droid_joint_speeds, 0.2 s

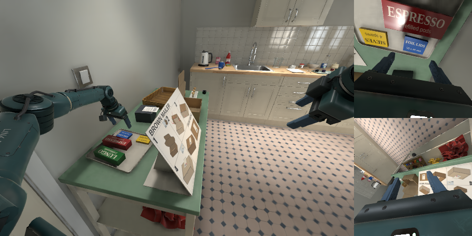R joints 142 37 -130 103 108 -47 -22, 547 -144 325, 56 25 -79, -82 27 -50, 70. L joints 96 54 -115 44 110 -63 -12, 586 558 91, 27 2 -96, -4 100 1, 91. Torso joints 406. Base. Camera 113 34 508, 79 33 -51, 38 -92 0

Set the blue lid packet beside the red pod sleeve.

[-0.29, 0.28, 0.32, -0.01, 0.56, -1.25, 0.31, 0.36, -0.08, -0.03, 0.01, -0.07, 0.04, 0.05, -0.05, 0.17, -0.003, 0.000, 0.000, 0.00]
